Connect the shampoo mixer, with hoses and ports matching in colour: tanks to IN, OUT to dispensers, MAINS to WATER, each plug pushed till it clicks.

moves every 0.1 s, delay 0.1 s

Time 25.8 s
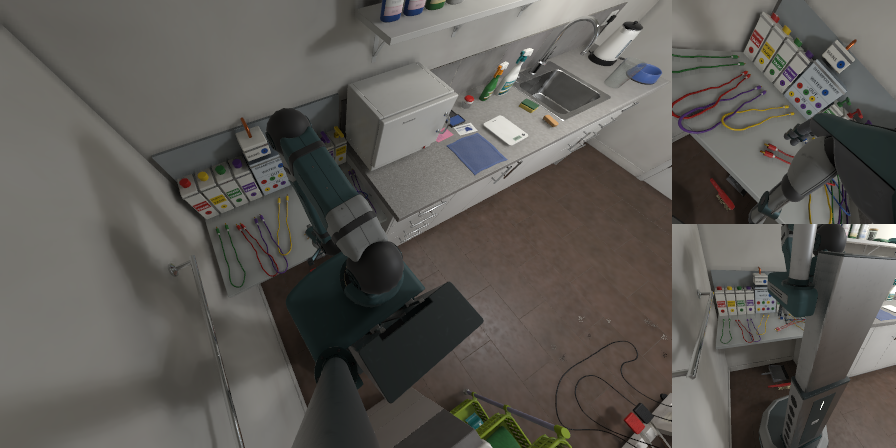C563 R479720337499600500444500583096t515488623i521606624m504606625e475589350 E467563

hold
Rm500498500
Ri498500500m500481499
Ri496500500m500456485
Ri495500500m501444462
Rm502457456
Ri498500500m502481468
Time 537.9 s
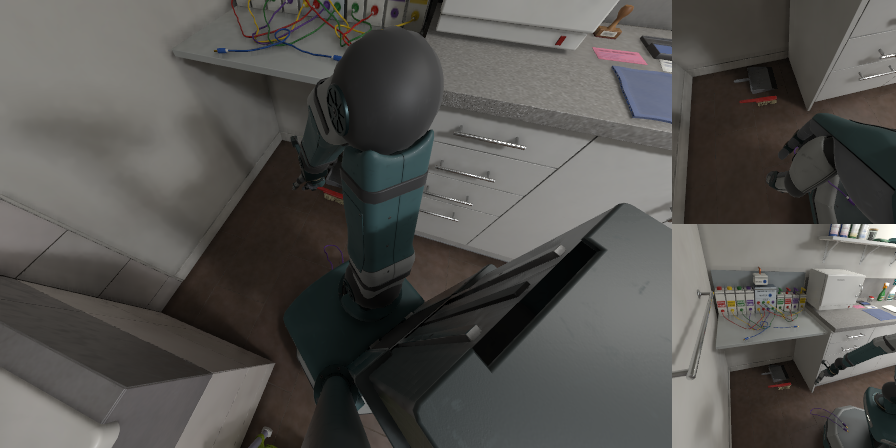C560 R470653372431572507567560544012t515528624i515566625m506544574e512532301 E466560

R501556504481499491500
R502558504479499491500
R502557505479499490500
R501558505478498490500
R501558505478498491500
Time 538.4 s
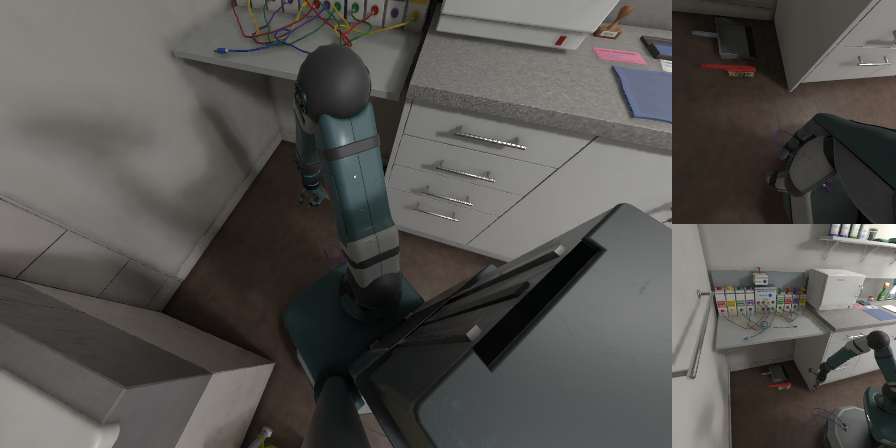C560 R471681372443580480576560525012t515528624i515566625m506544574e499547330 E466560

R500558504478499491500
R500558504478499491500
R500559503479499492500
R501559504480499493500
R501557504481499493500
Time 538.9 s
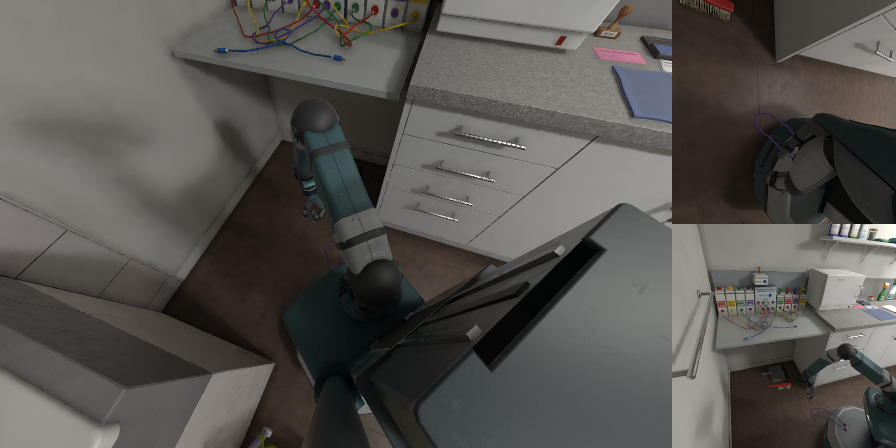C560 R472711373457573447585553504012t515528624i515566625m506544574e489581354 E466560

R501545502487499496500
R501529501494500498500
R500514501
hold
hold
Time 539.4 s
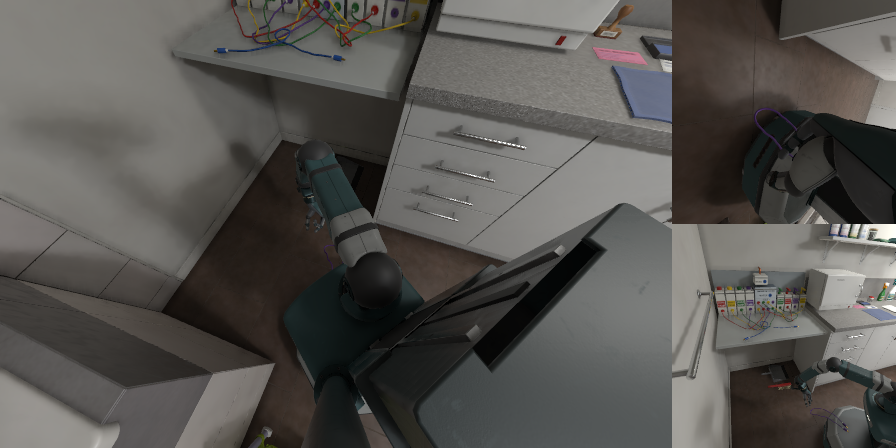C560 R473731374463564433589546495012t515528624i515566625m506544574e487609360 E466560

hold
hold
R501501500t500495500i500505500
R502503499
R504508498
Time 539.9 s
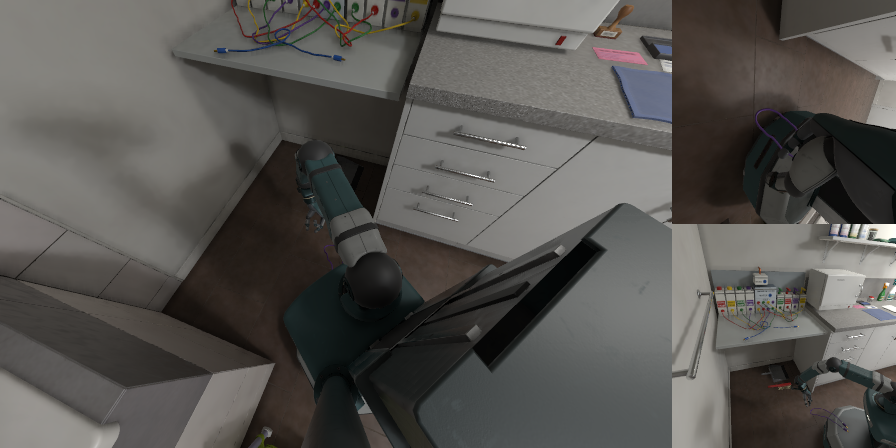C560 R473731374463564433589546495015t515526624i515568625m506544574e487609360 E466560

R507514496499500501500
R511520494499499502500
R513524493499499503500
R513525492
R512524493500500502500
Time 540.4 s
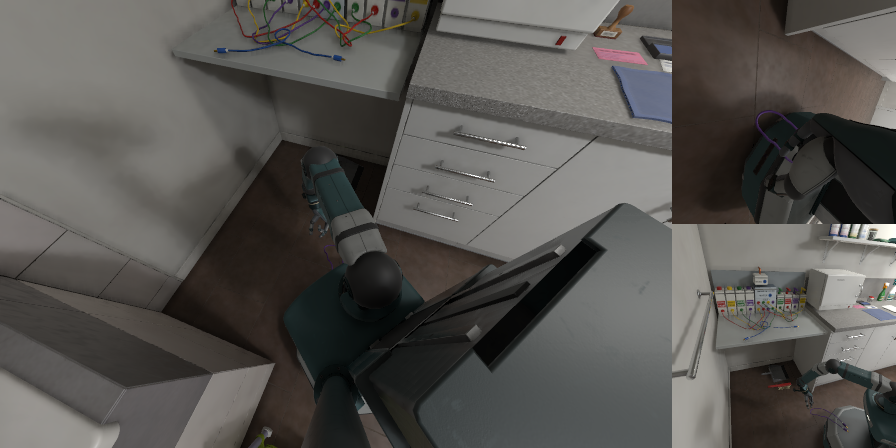C560 R478740371462562432587549495019t515523624i515571625m506544574e490615362 E466560

R511521494500500502500
R509517495
R505511496500500501500
R502505498
hold
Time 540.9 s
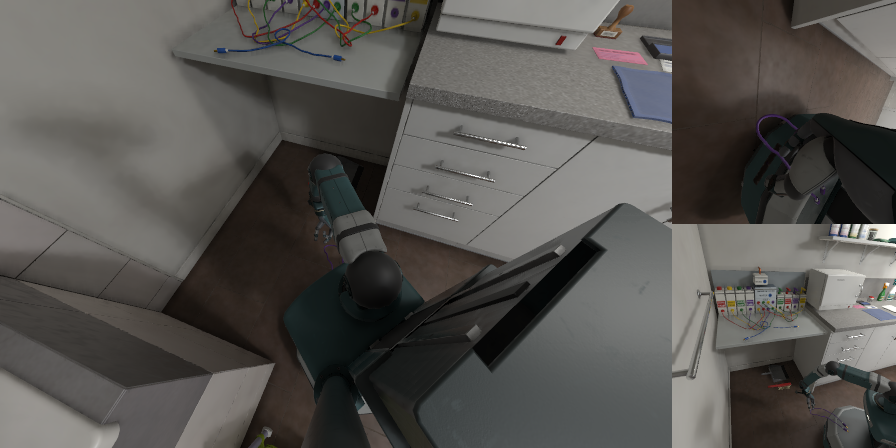C560 R482749369460560431586551495019t515523624i515571625m506544574e493622363 E466560

hold
hold
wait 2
R503511497500501500500
R506523493
R508528491500502500500
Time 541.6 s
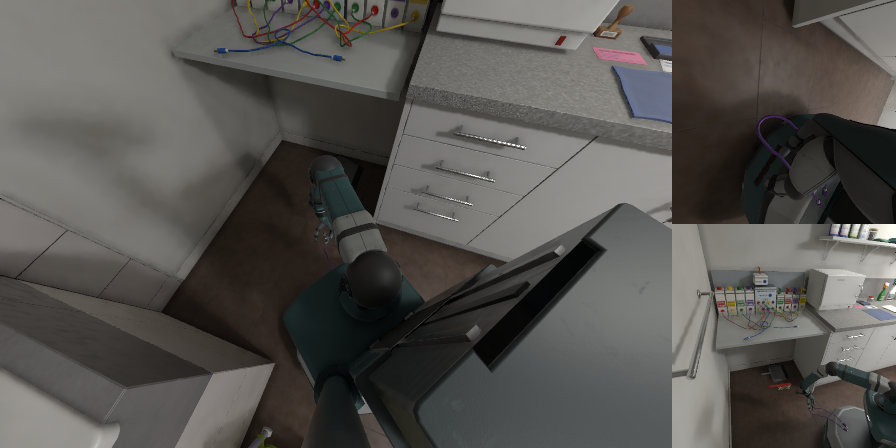C560 R483752368459561432586551494019t515523624i515571625m506544574e494624363 E466560

R508526491
R506524491500501500500
R503522490
R499517490500499500500
R496512490500498500500
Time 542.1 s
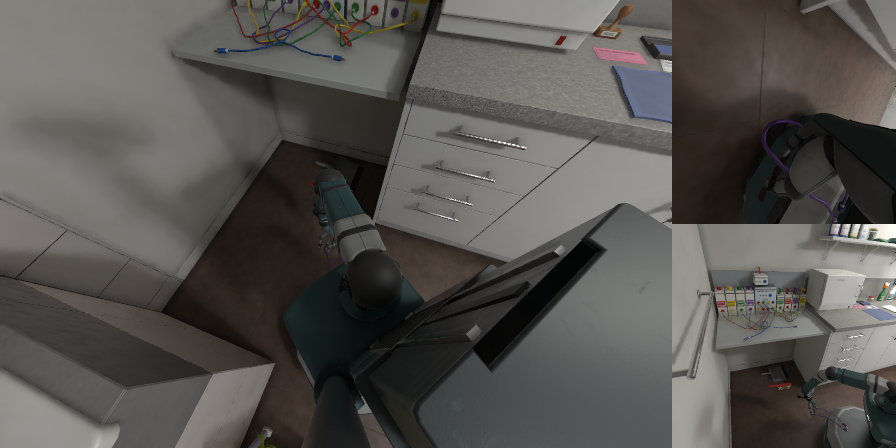C560 R486765363458560432586551493019t515523624i515571625m506544574e496635361 E466560

R497506493
hold
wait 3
Rt500505500i500497500
hold
hold
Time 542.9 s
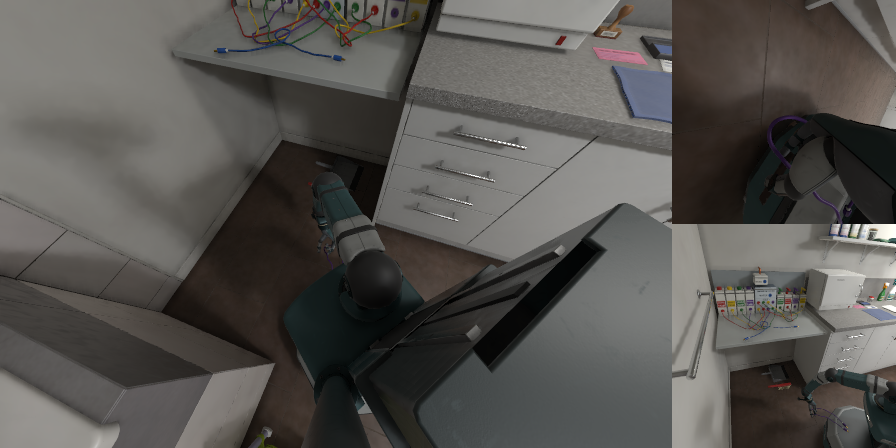C560 R485767361460560431586551494018t515524624i515571625m506544574e495638360 E466560

Rt500504500i500497500
Ri500497500
Rt500503500
Rt500503500i500497500
Rt500503500i500497500
Rt500503500i500497500
Rt500503500i500497500
Rt500503500i500497500
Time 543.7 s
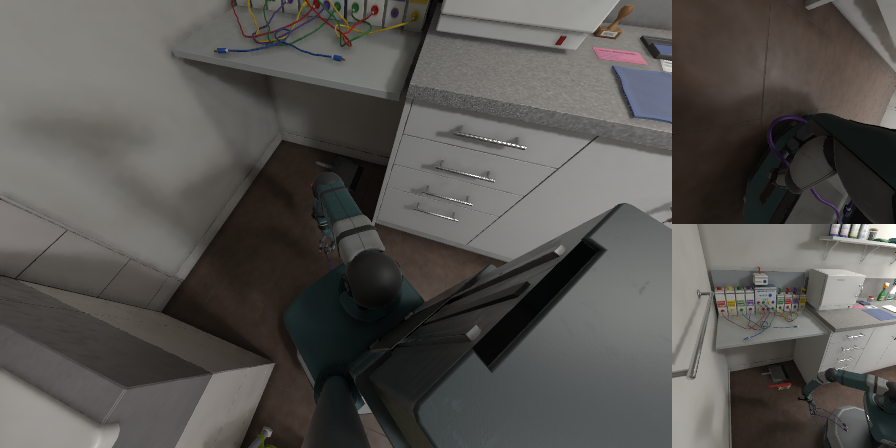C560 R485767361460560431586551494005t515533624i516564625m506544574e495638360 E466560

Rt500503500i500497500
Rt500503500i500496500
Rt500503500i500496500
Rt499503500i500496500
Rt499503500i500496500
Rt500504500i501496500
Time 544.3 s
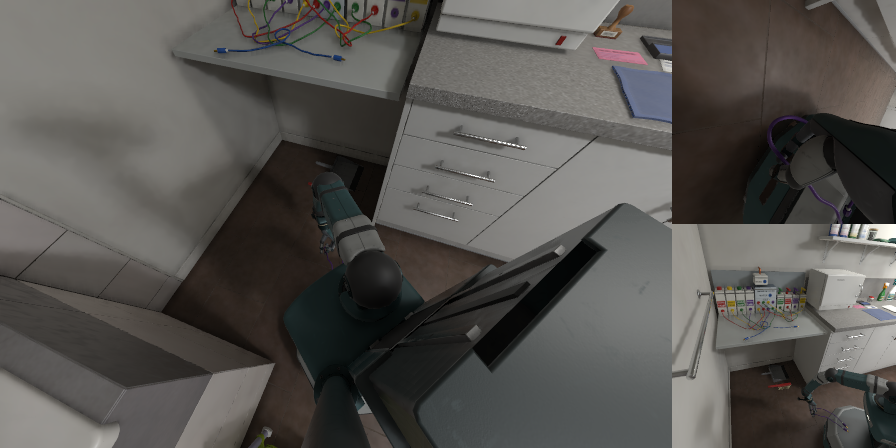C560 R485767361460560431586551494000t515538624i516558625m506544574e495638360 E466560

Rt500504500i500496500
Rt500504500i500496500
Rt500504500i500496500
Rt500505500i501495499
Ri501494499
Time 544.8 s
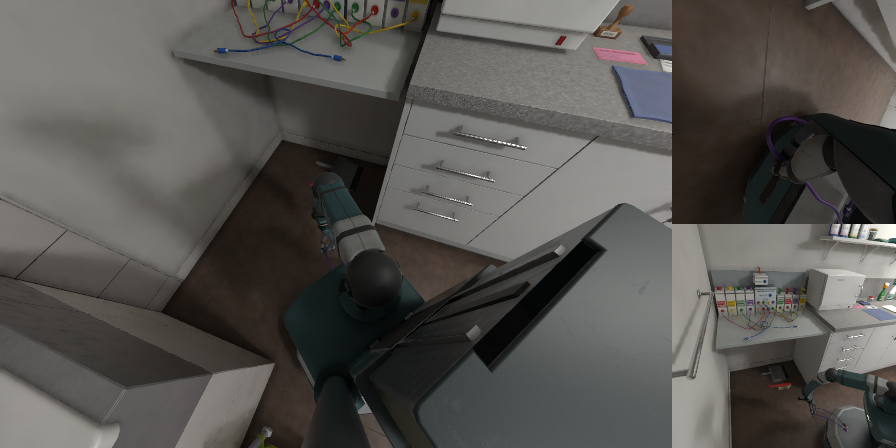C560 R485767361460560431586551494000t515542625i516554626m506544574e495638360 E466560

Rt500505499i501494498
Rt501506497i501492497
Rt502516493i503482493m500500497
Rt503525488i505474488
Rt503527487i505473487m500500497
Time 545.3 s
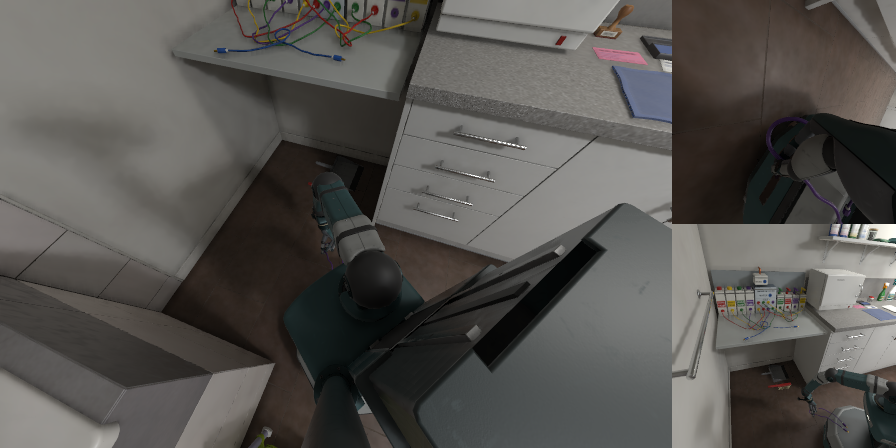C560 R485767361460560431586551494000t515543625i517552626m506544574e495638360 E466560

Rm500500497
Rm500500497
Rm500500497
Rm500500497
R500499500m500500497
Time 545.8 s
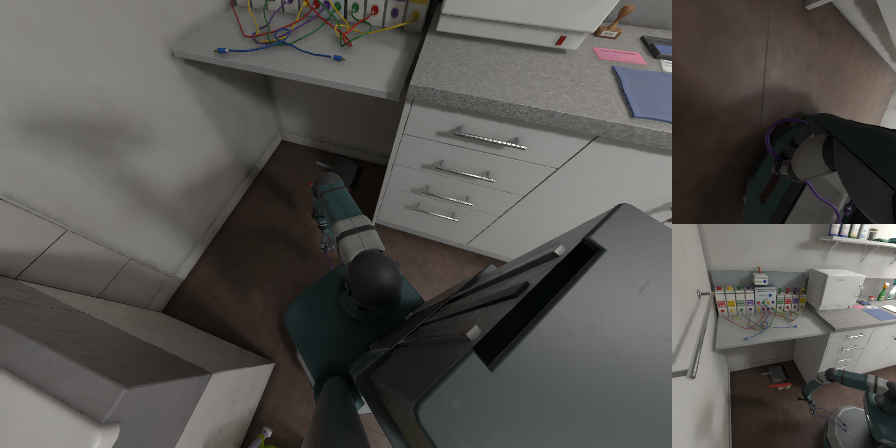C560 R485767361460560431586551494000t515543624i517552626m506544568e495638360 E466560

R500492500m500500497
R499483500m500500497
R499471501
R498461501m500501498
R498456502501499500500
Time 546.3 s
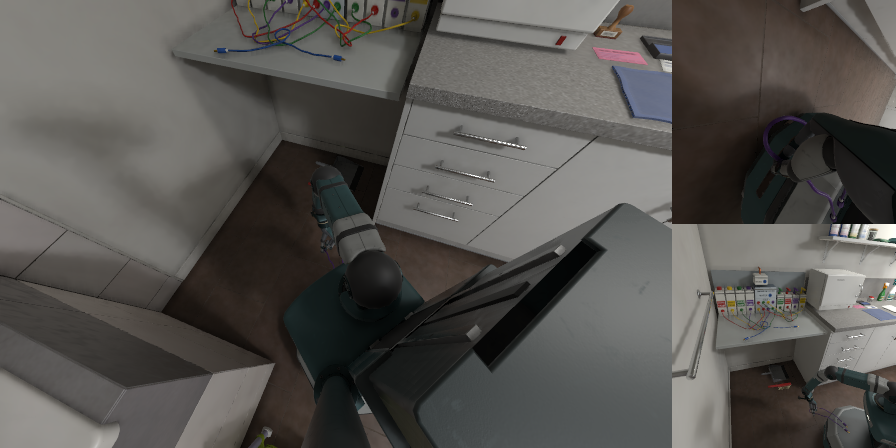C560 R485760361460561431586551495000t515543624i517552626m506544564e494631361 E466560

R497456502502499501500
R497456502503499501500
R496455503503499501500
R496456504504499502500
R496456504505499502500
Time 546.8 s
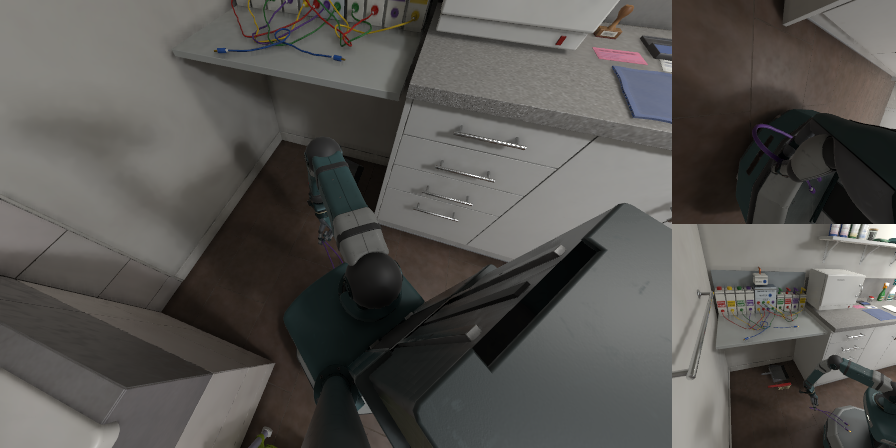C560 R483738362460563434585552498000t515543624i517552626m506545563e492605362 E466560

R495456504506499502500
R494456504507498503500
R494456505508498503500
R495456505509499503500
R494457505509499503500
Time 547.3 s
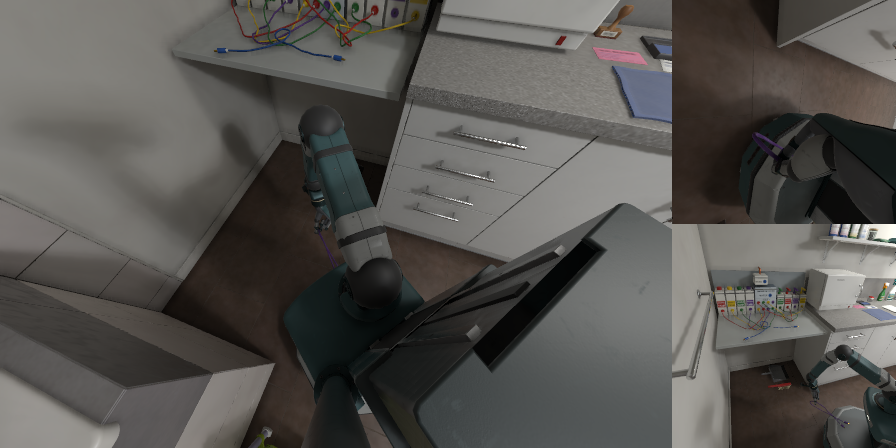C560 R480715364458569441583556507000t515543624i517552626m506545563e493580355 E466560

R494457505509498504500
R494457506509498504500
R494457506510498504500
R493457506511499504500
R493457506511499504500
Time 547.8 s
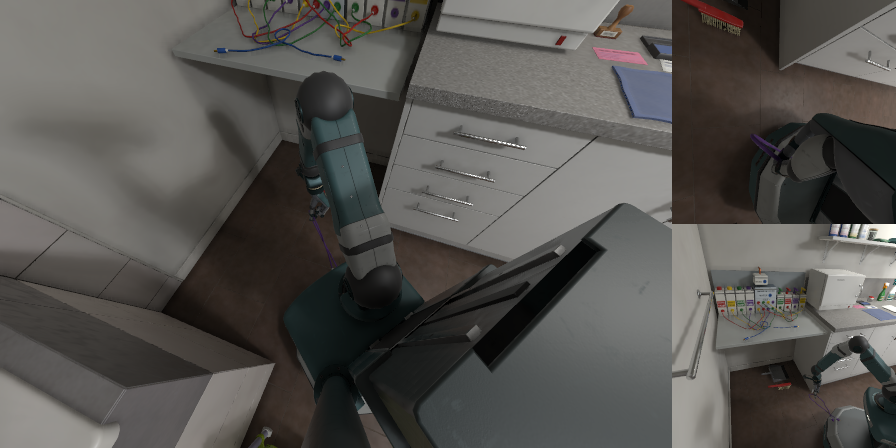C560 R477693367454575453578559519000t515543624i517552626m506545563e496558342 E466560

R494457506511499504500
R494457506511498504500
R493457506511498505500
R492457507511498505500
R493457506510499504500
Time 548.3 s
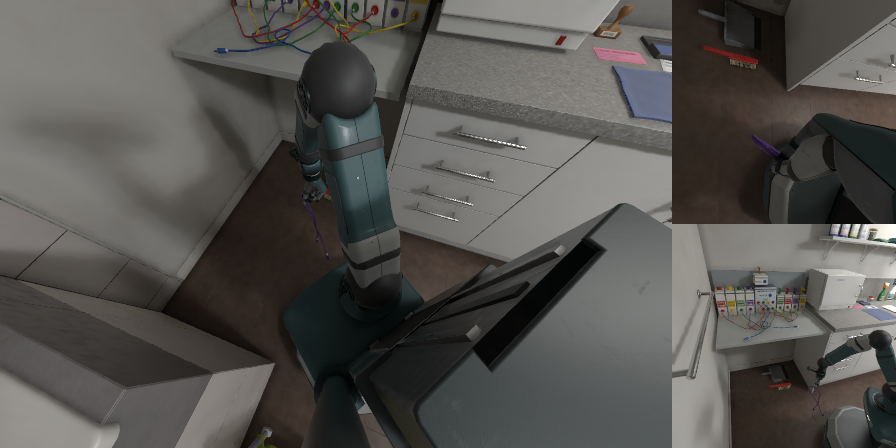C560 R473670371448579468572560533000t515543624i517552626m506545563e502542324 E466560

R493458506510499504500
R492458506511499505500
R492458507511499505500
R492458507510499504500
R492458507509499504500
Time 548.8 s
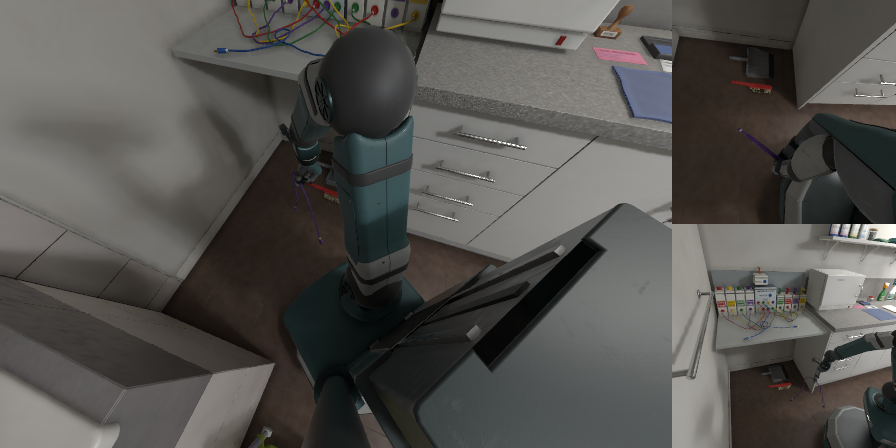C560 R469648375442580483566559546000t515543624i517551626m506545563e510533306 E466560

R492457506509499504500
R492457506509499504500
R492458506508499504500
R491458506507499503500
R492458507506499503500
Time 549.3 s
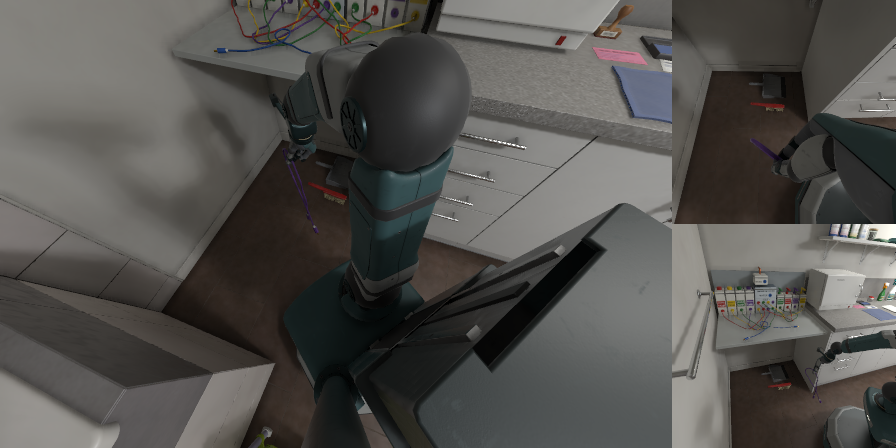C560 R465626379436577494561555557000t515543624i517551626m506545563e516530292 E466560

R492458507506499503500
R493457506505499502500
R493457506503499502500
R494457506
R494459506
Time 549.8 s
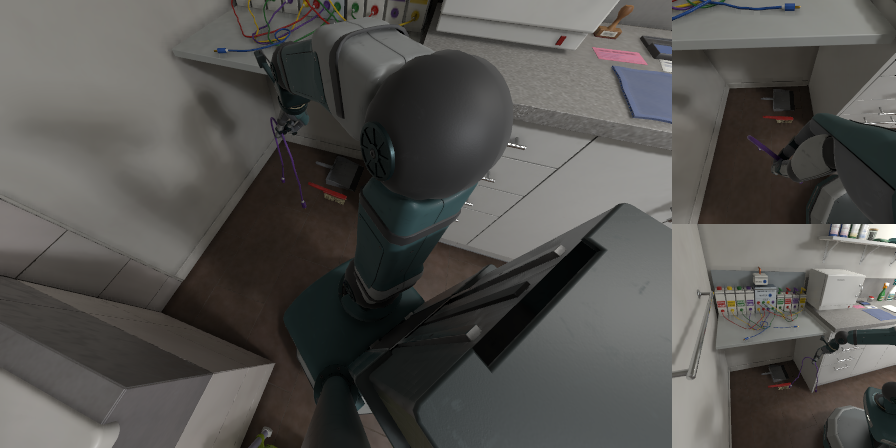C560 R461604382433574500558552563000t515543624i517551626m506545563e519529285 E466560

R495466505
R496475504501499500500
R498487501
R499495500500500500500
hold
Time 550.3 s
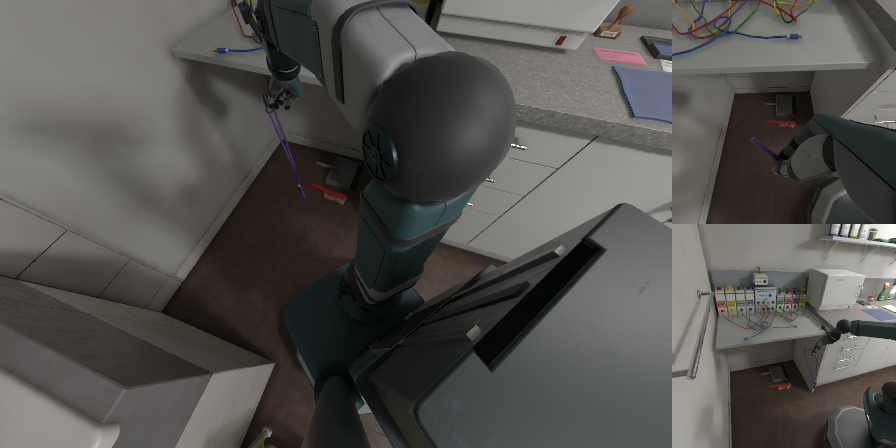C560 R459588385433574500557552564000t515543624i517551626m506545563e519529284 E466560

hold
hold
hold
hold
hold
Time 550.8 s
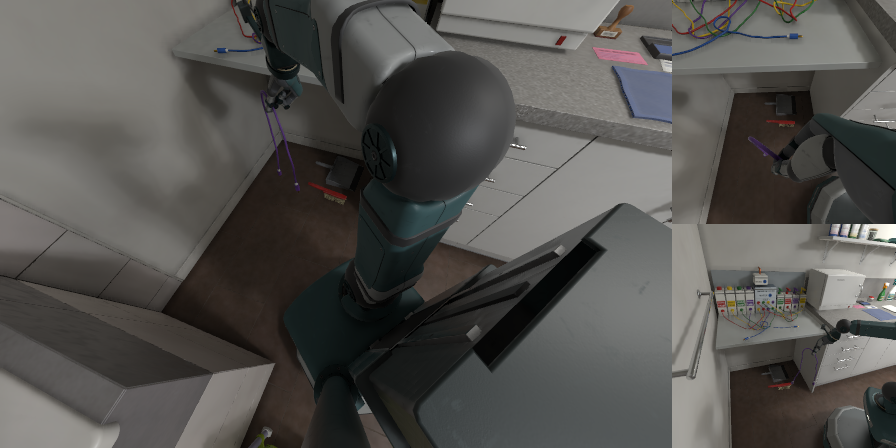C560 R459588384433574500557552563000t515543624i517551626m506545563e519529284 E466560

hold
hold
hold
hold
hold
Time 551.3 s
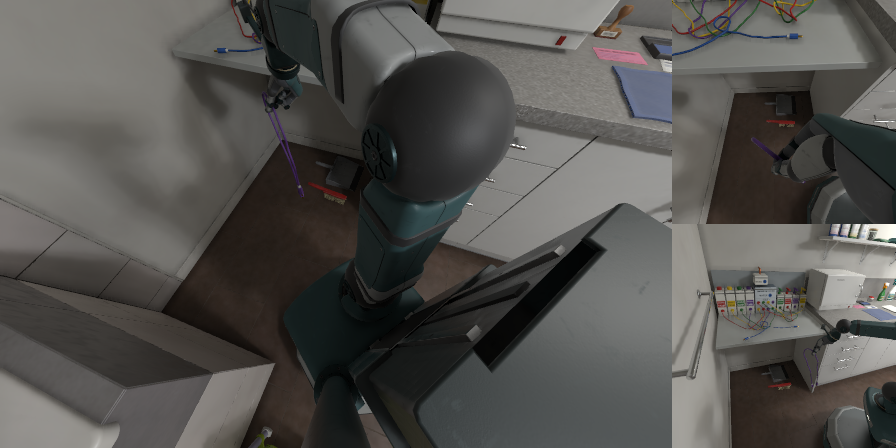C560 R459588384433574500557552563000t515543624i517551626m506545563e519529284 E466560

hold
R500498500
R500494500e500494500
R500490500e500490500
R500487500e500486500
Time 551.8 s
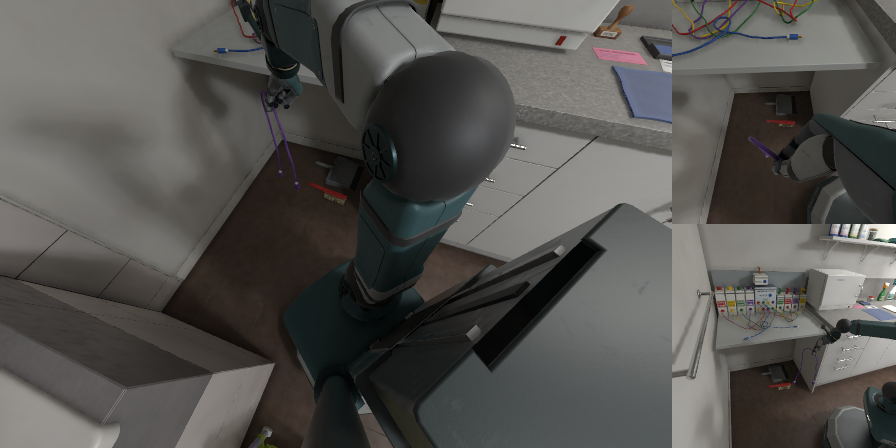C560 R459588384433574500557552563000t515543624i517551626m506545563e519529284 E466560

R500485500e500484500
R500481500e500480500
R500478500e500478500
R500475500e500478499
R500473500e500479499
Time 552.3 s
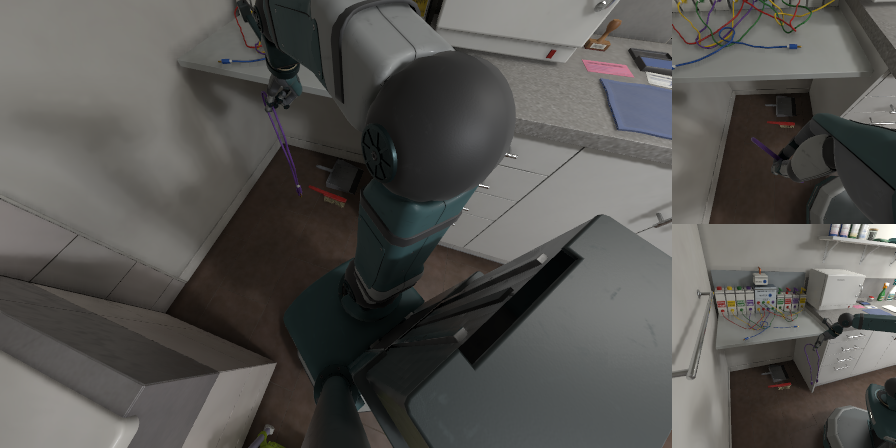C560 R459588384433574500557552563000t515543624i517551626m506545563e519529284 E466560

R500475500e500479499
R500477500e500479500
R500479500e500479500
R500479500e500479500
R500481500e500479500
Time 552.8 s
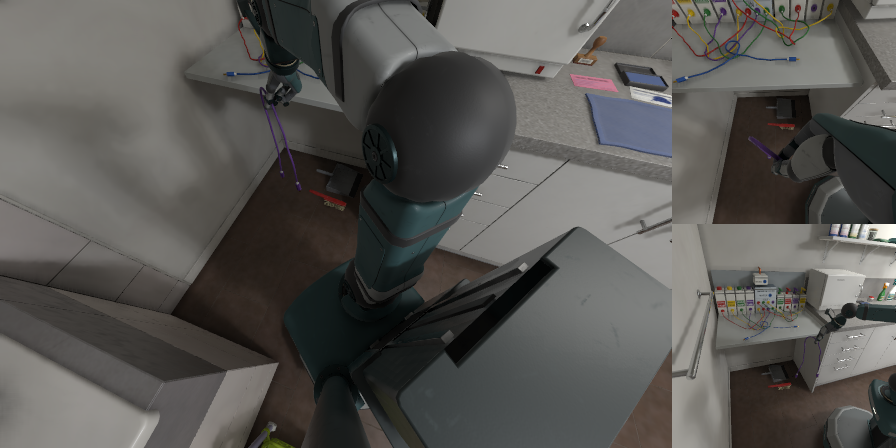C560 R459586384433574500557552563000t515543624i517551626m506545563e519529284 E466560

R500480500e500479500
R500480500e500479500
R500478500e500479499
R500479500e500479499
R500479500e500479500
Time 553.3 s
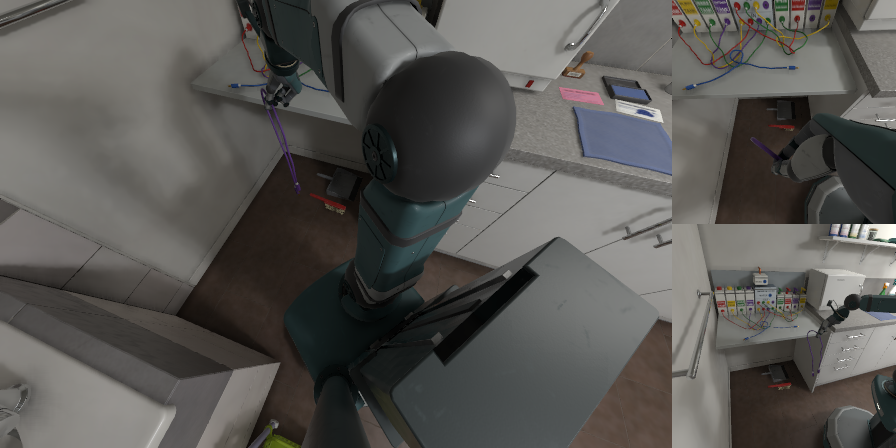C560 R459587384433574500557552563000t515543624i517551626m506545563e519529284 E466560

R500478500e500479500
R500478500e500479500
R501479500e500479499
R501479500e500479499
R500479500e500479500
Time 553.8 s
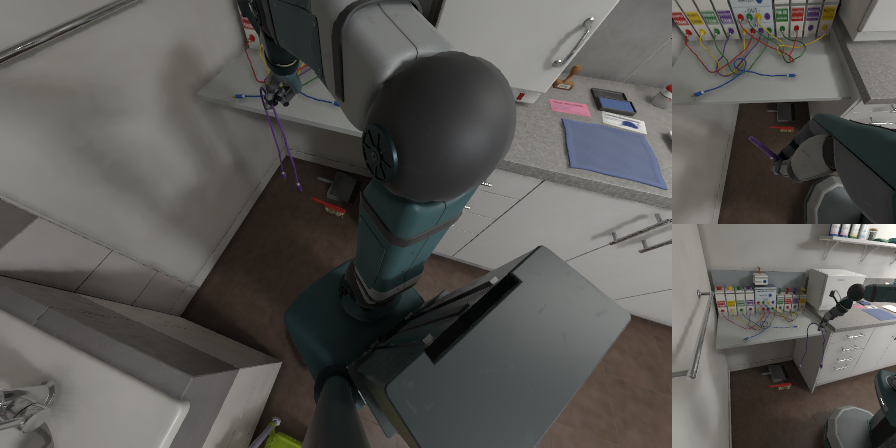C560 R459586384433574500557552563000t515543624i517551626m506545563e519529284 E466560

R500479500e500479500
R500479500e500479500
R500479500e500479500
R500480500e500479500
R500480500e500479500
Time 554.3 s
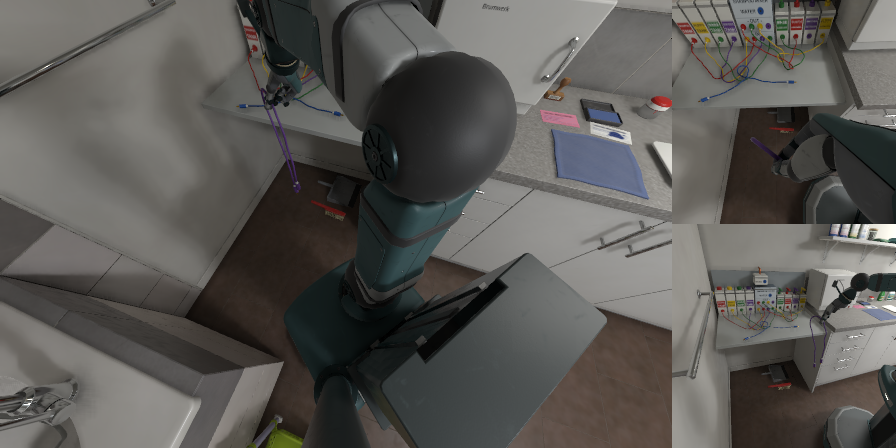C560 R459586384433574500557552563000t515543624i517551626m506545563e519529284 E466560

R500480500e500479500
R500478500e500479500
R500478500e500479500
R500479500e500479500
R500479500e500479500
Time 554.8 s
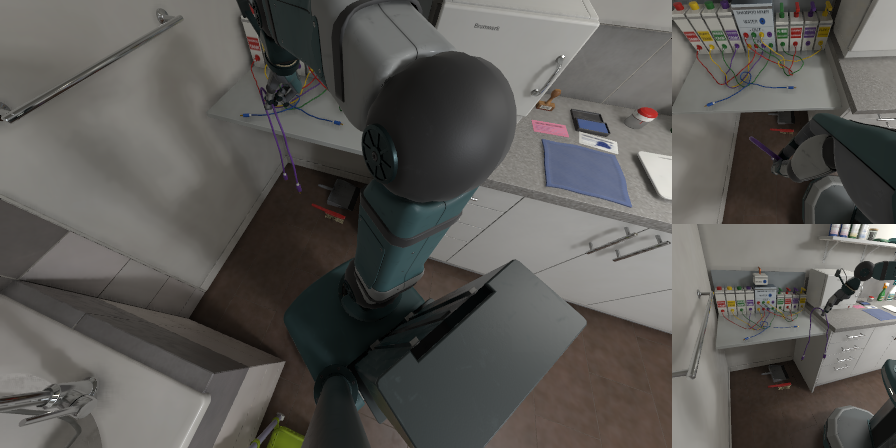C560 R459586384433574500557552563000t515543624i517551626m506545563e519529284 E466560

R500478500e500479500
R500479500e500479500
R500480500e500479500
R500480500e500479500
R500479500e500479500
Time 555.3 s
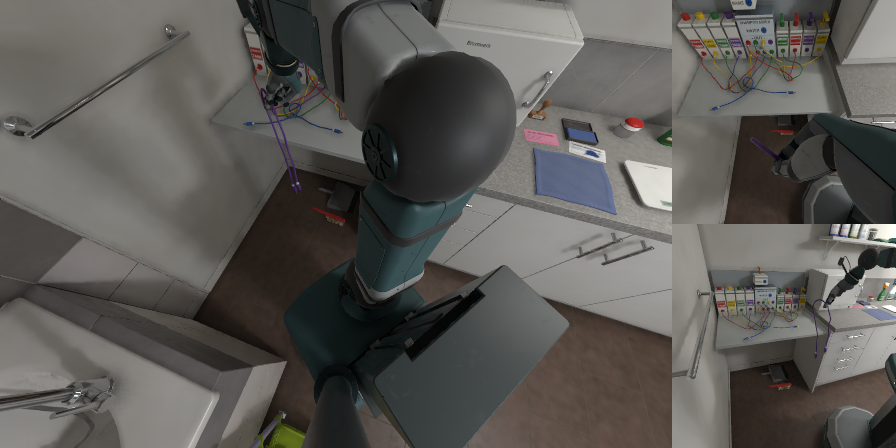C560 R459587384433574500557552563000t515543624i517551626m506545563e519529284 E466560

R500478500e500479500
R500478500e500479500
R500479500e500479500
R500480500e500479500
R500480500e500479500
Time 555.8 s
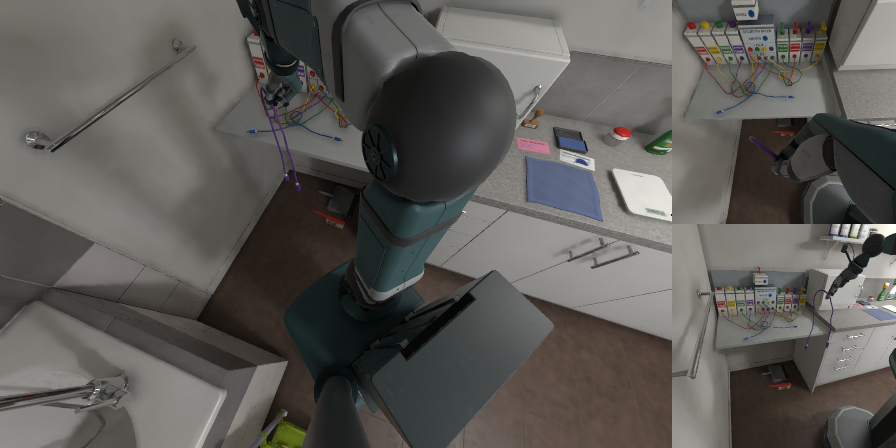C560 R459586384433574500557552563000t515543624i517551626m506545563e519529284 E466560

R500480500e500479500
R500481500e500479500
R500484500e500479500
R501488500e500484500
R501492500e500490500
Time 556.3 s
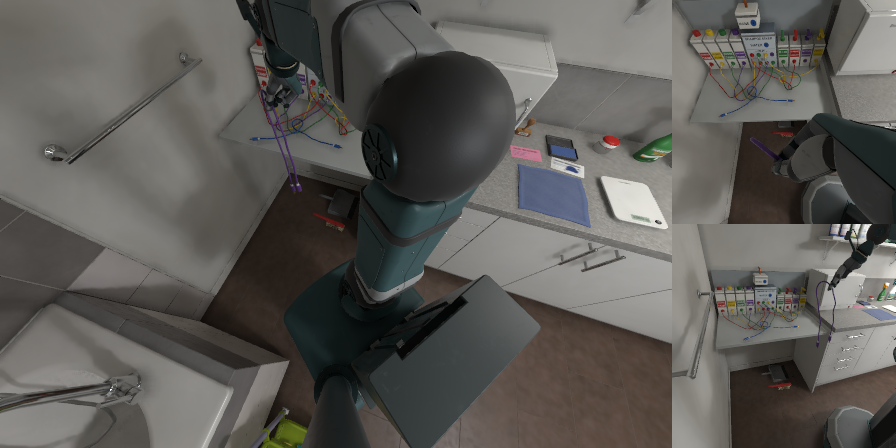C560 R459588384433574500557552563000t515543624i517551626m506545563e519529284 E466560

R500495500e500496500
hold
hold
hold
hold
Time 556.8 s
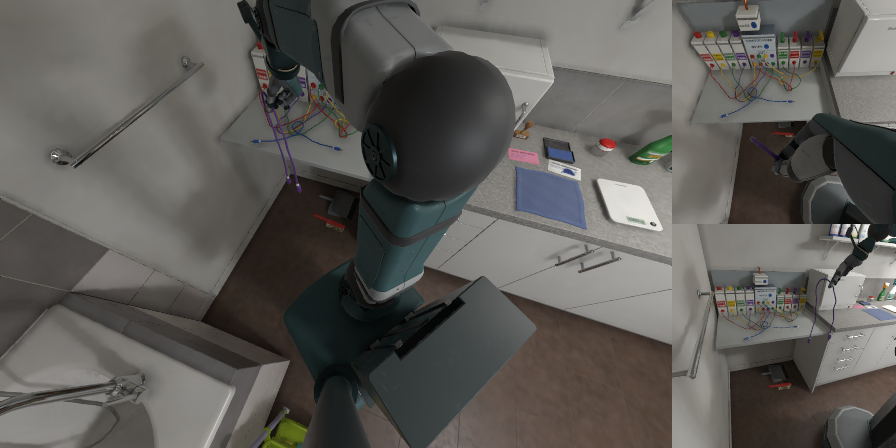C560 R459588384433574500557552563000t515543624i517551626m506545563e519529285 E466560

hold
hold
hold
hold
hold
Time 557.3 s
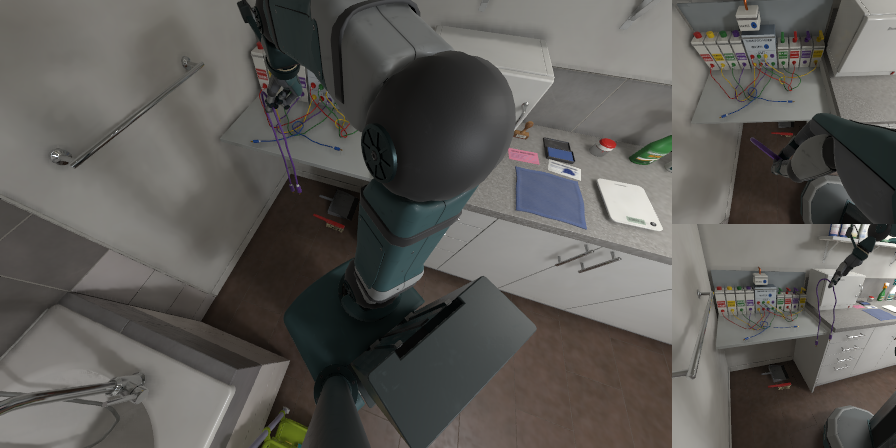C560 R459588384433574500557552563000t515543624i517551626m506545563e519529284 E466560

B502500500
B510500500
B522500500
B535500500
B547500500
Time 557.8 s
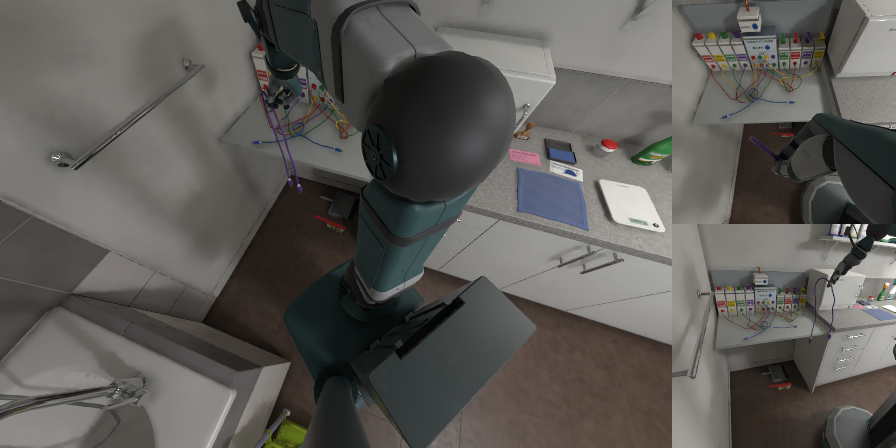C560 R459588385433574500557552563000t515543624i517551626m506545563e519529285 E466560

B556500500
B563500500
B566500500
B567500500
B564500500
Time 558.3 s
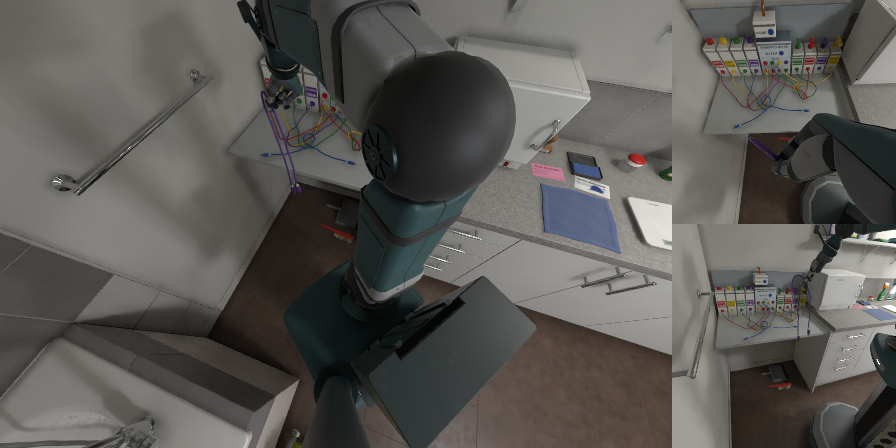C560 R459588384433574500557552563000t515543624i517551626m506545563e519529284 E466560

B558500500
B550500500
B540500500
B529500500
B515500500
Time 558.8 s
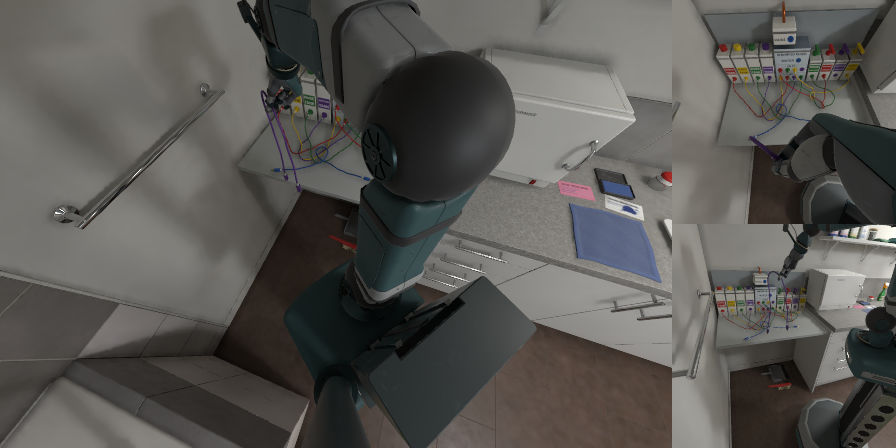C560 R459588384433574500557552563000t515543624i517551626m506545563e520529284 E466560

B505500497
B502500488
B505500476
R500501502 B509500462
B512500451
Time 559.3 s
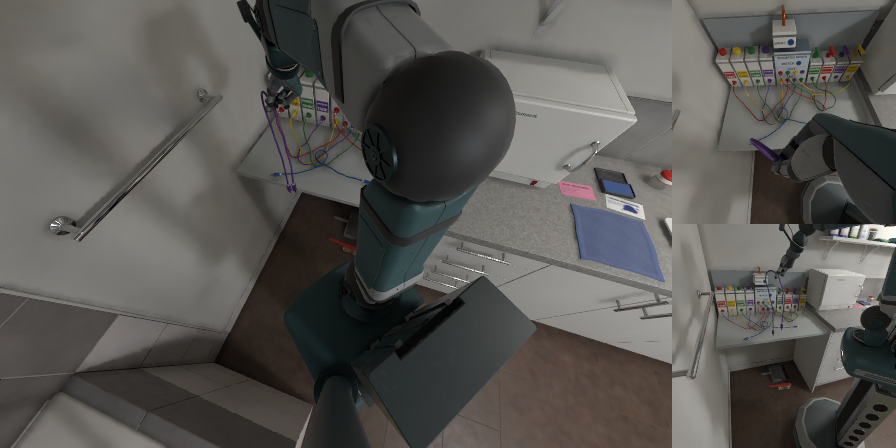C560 R459588385433574500557552563000t515543624i517551626m506545563e519529285 E466560

R501500501 B515499441
B516499433
B518499427
B519499423
R501499500 B520499420
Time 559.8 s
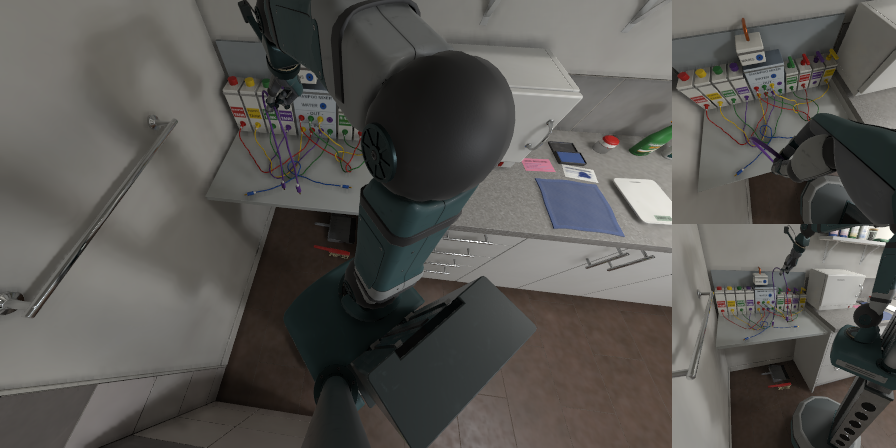C560 R459588385433574500557552563000t515543624i517551626m506545563e519529285 E466560

B520499419
B520499419
B519499422
B518499428
B516499435
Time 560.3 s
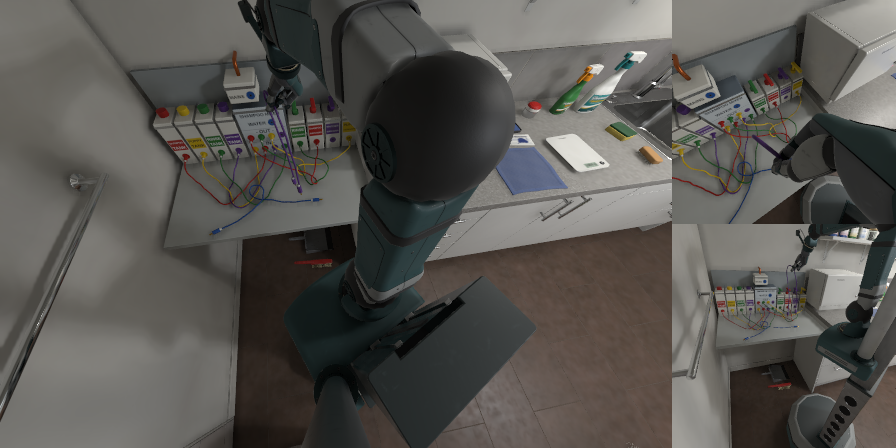C560 R459588385433574500557552563000t515543624i517551626m506545563e519529285 E466560

B514499444
B511499454
B508499466
R500500499 B505500478
B503500490
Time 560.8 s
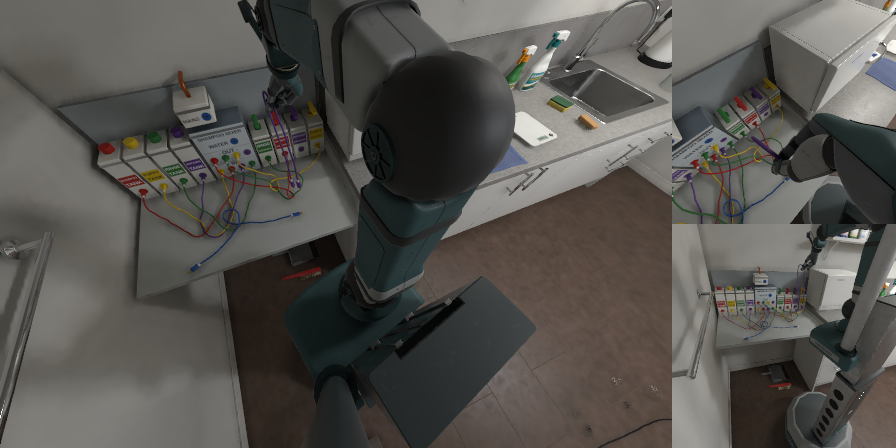C560 R459588385433574500557552563000t515543624i517551626m506545563e519529284 E466560

R500499499
hold
hold
R500500500
hold
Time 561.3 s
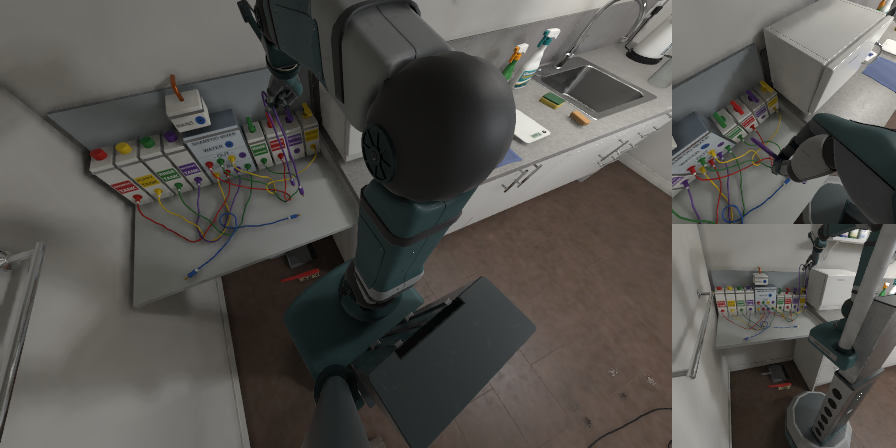C560 R459588384433574500557552563000t515543624i517551626m506545563e519529284 E466560

hold
hold
hold
E506497
E528487
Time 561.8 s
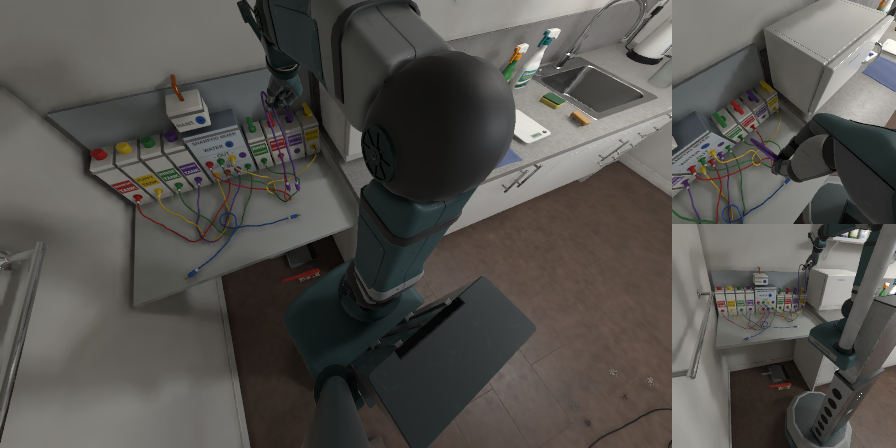C560 R459588384433574500557552563000t515543624i517551626m506545563e519529284 E466560

E559474
E583463
E589461
E571469
hold
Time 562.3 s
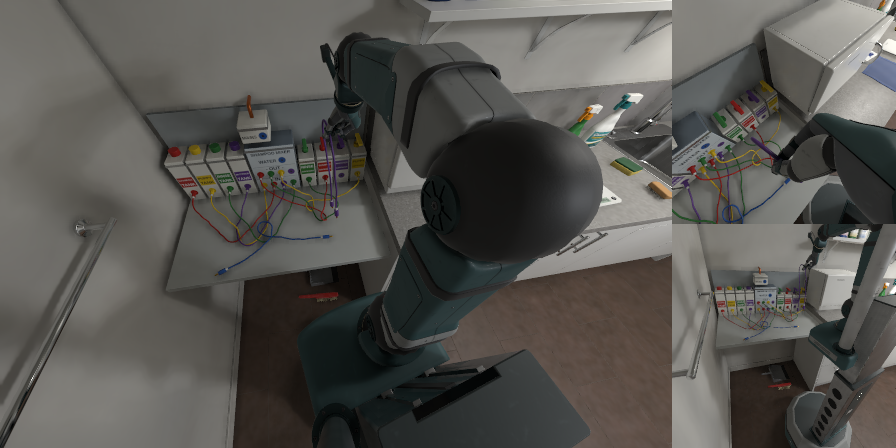C553 R503591389435574518573552545000t515543624i517551626m506545563e533531276 E482553

hold
hold
hold
hold
hold
